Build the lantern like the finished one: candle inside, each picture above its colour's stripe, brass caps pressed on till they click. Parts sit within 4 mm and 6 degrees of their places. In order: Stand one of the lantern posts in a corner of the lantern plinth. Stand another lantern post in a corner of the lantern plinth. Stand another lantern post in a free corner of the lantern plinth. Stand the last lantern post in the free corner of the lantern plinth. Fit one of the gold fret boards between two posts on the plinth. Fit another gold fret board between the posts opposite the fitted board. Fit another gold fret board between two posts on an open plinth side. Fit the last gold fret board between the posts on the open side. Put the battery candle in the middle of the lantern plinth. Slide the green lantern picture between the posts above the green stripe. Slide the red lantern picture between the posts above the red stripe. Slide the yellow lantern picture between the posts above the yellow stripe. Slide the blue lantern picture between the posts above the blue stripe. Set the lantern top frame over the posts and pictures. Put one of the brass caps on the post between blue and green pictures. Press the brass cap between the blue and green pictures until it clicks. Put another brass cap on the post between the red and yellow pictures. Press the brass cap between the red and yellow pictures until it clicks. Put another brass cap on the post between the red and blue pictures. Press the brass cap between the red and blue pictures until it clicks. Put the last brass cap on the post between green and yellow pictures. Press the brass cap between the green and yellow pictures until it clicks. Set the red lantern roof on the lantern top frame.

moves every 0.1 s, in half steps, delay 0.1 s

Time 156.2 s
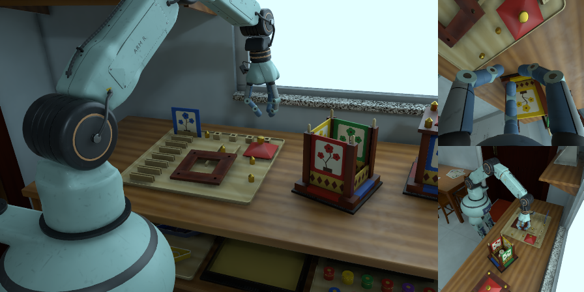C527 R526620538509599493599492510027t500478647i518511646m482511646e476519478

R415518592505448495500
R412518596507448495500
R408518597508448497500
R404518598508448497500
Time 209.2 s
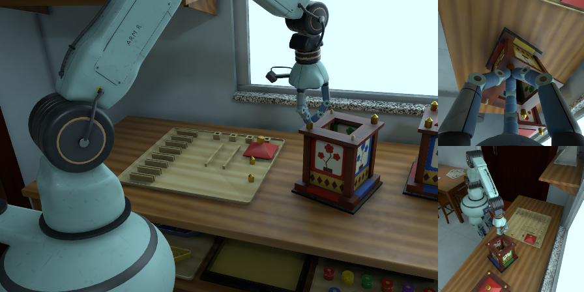C527 R552609497506600504565493576004t500491646i508505646m491505646e484504453

R500530500498500500500
R500536500
R500536500
R500536500t500503499i495496497m506496497
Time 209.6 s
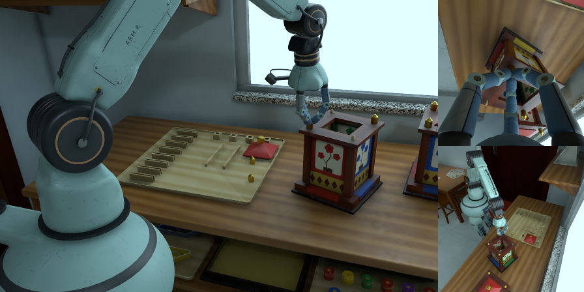C527 R552610496508600504564492576004t500492645i509507646m491506646e484505453

Ri494495497
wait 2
R500514500498500502500t500501500i497497499m503498499
R496494501500498502500t500499500i500499500m501500500
R485482508500492500500t500498500i502501500m498501500
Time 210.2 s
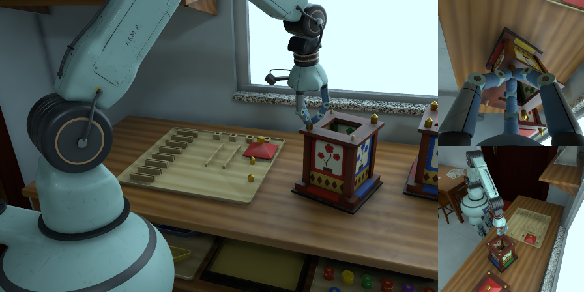C527 R552610496507600503564493576004t500492645i509507646m491506646e484505453

R468476517498484500500t500496500i504503500m496502500
R436492530497470505500t500488501i510506501m490505501
R409516540497458507500t500487501i509505501m490505501
R397532544497450505500t500490501i508503501
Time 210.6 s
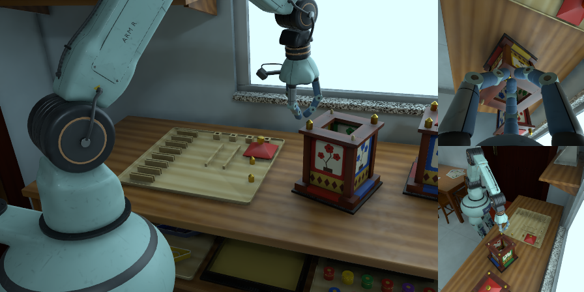C527 R541608501505600503550495586017t500484645i514510646m485509646e477501454

R397542542497448505500t500495501
R404558537495452505500
R420578530495458505500t500498500
R445598523497470505500t500499500
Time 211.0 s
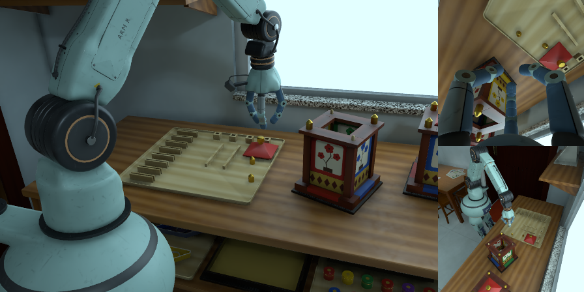C527 R522616509502600501520498598030t500477646i520512647m480512647e472500459

R468610513498484502500
R486606504
R496594501
R500570500
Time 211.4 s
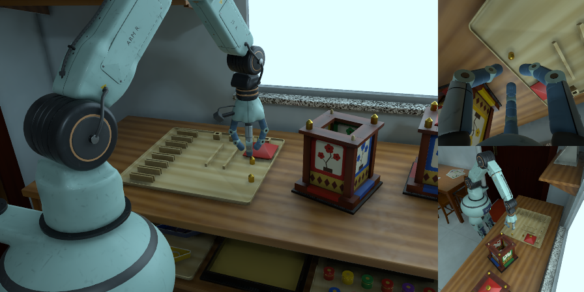C527 R514639512500600499505501600031t500476646i520512647m480512647e476510469

R500546500
R500522498
R500508498
R500502500500498500500
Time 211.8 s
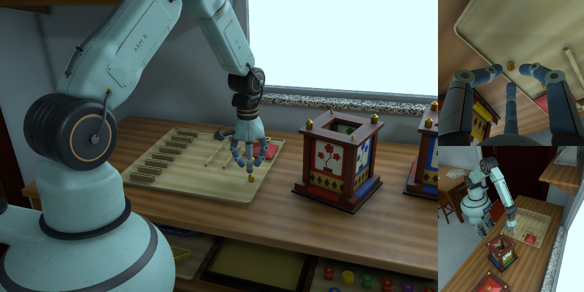C527 R514650512500600500505500600031t500476646i520512647m480512647e479517473

R500500500
hold
R502500500
R506508501
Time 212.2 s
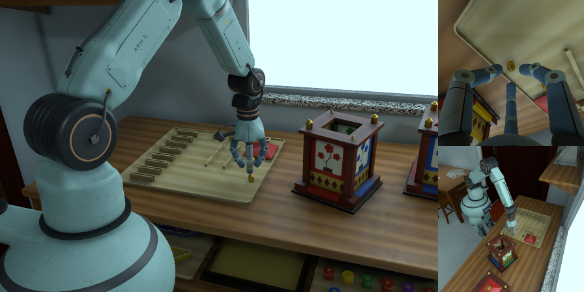C527 R514650512500600500504500600031t500476646i520512647m480512647e479517473

R509518503
R507532503502500500500
R502540502
R500536500
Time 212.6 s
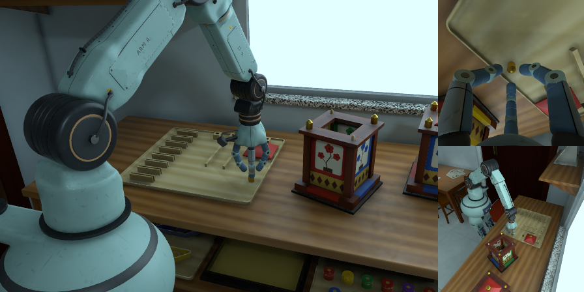C527 R515655512500600500504500600031t500476646i520512647m480512647e481520474

R500526500
R500514500
hold
hold
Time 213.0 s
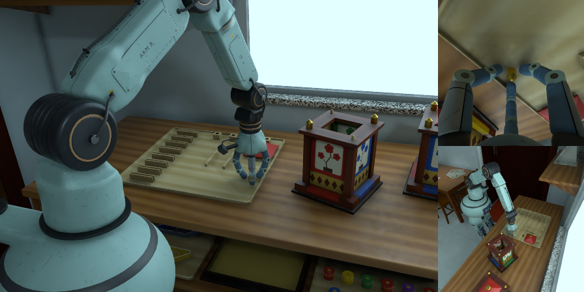C527 R515660512500600501504499600031t500476646i520512647m480512647e483524476

Rt500504500i496497500m504497500
hold
Rt500504500i496497500m504497500
Rt500504500i495497500m505497500
Rt500504500i495498500
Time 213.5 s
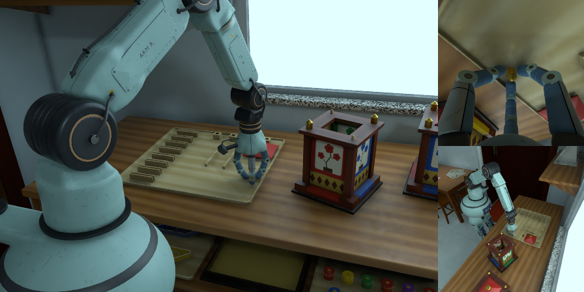C527 R515660512500600501504499600022t500480646i516509647m483509647e483524476

Rt500504500i495497500m505497500
Rt500504501i495497500m505497500
Rt500504501i499499500m505497500
Rt500502498i495497497m504498497
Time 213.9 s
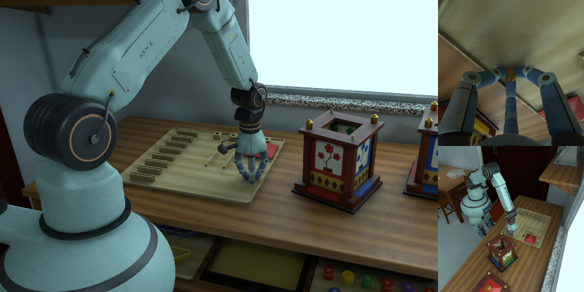C527 R515660512500600501504499600014t500484647i513507648m487507648e483524476

Rt500506496i490494494m509495494
Rt500509494i487493492m512493492
Rt500507497i490495495m509495495
R500496500
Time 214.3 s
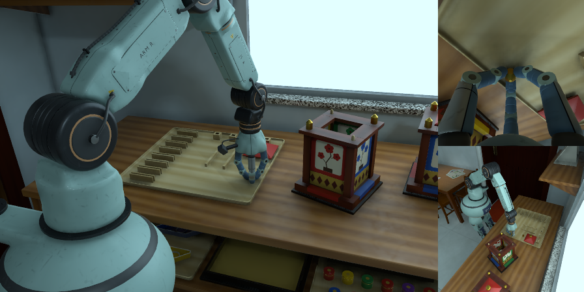C527 R515660512500600501504499600011t500485646i512506646m488506646e483524476

R500476500
R500452500
R500424500
R500406500
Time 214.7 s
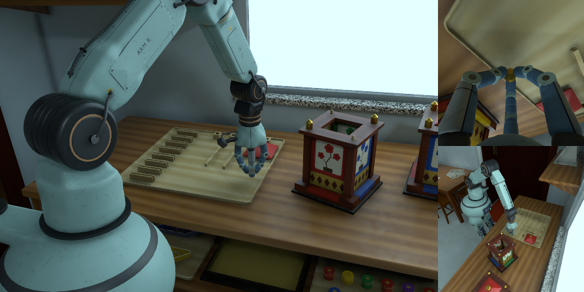C527 R515653512500600501504499600012t500485646i512506646m488506646e482520474

R500394500
R500388498t500508496i488494494m511494494
R502384498498502500500t500509495i487494493m512493493
R509390493498506500500t500510495i486493492
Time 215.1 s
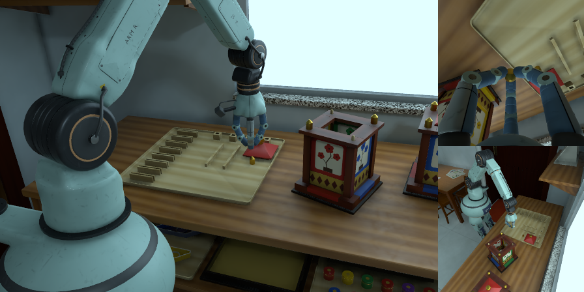C527 R515626512500600501505499600011t500485646i511506646m488506646e472504464

R532402481500516502500
R556416467500526502500
R576436454498536500500m513493493
R589456444498544500500
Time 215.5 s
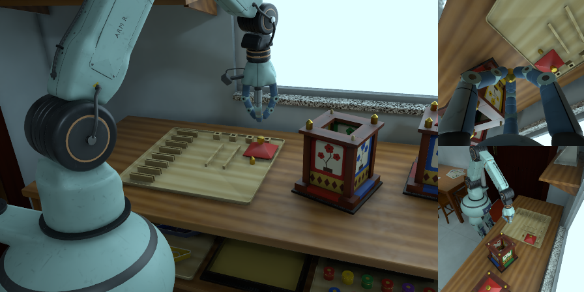C527 R526607505500600500523500597011t500485646i511506646m488506646e472498455

R594476441498548500500
R598486439498550500500
R600492440500550500500
R598492441500550500500
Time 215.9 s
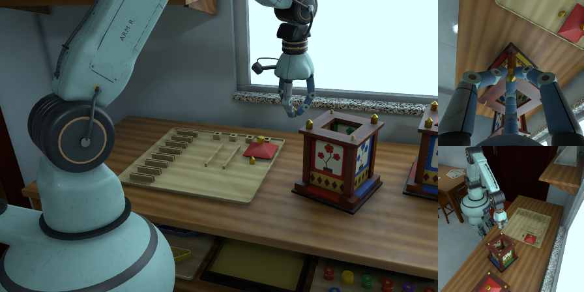C527 R544603494499600500553501585011t500485646i511506646m488507646e479500451

R598492439500550500500
R596494441500548500500
R587504446498544500500
R572514457498538500500
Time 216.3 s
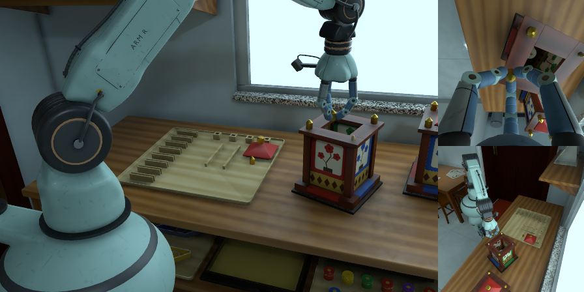C527 R565602481498600500580501560011t500485646i511506646m488507646e491507447

R548522470500526498500
R526526484500514498500
R509518495
hold
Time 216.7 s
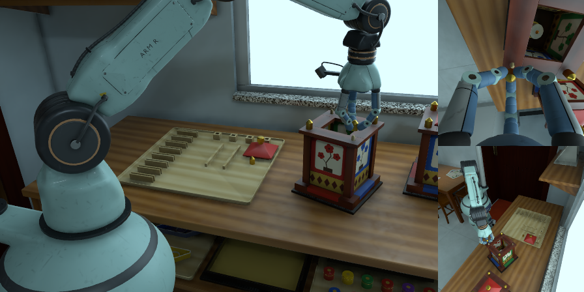C527 R575607476498600500589502545011t500485646i511506646m488507646e499515445

R500502500
R500500500
R500500500
R500504502504500497500
R501510504506500497500
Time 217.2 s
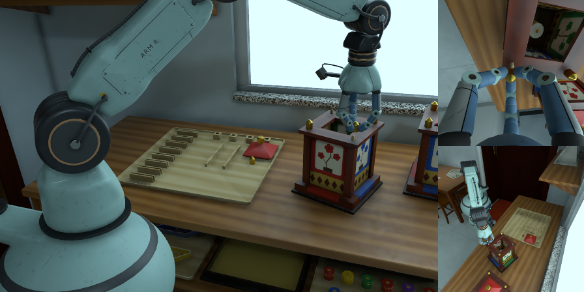C527 R575608476499600501589500545011t500485646i511506646m488507646e499515445

R501512504504500497500
R500514502
R500512500
R500510500
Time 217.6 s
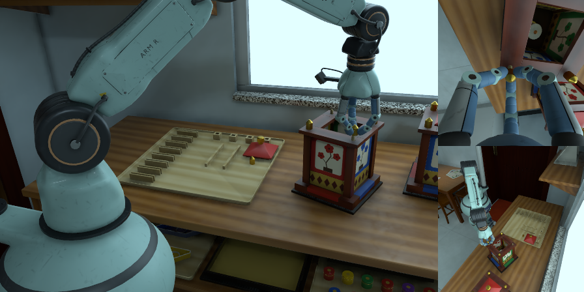C527 R575610477500600502589499545011t500485646i511506646m488507646e499515445

R500508500
R500508500
R500508500
R500508500
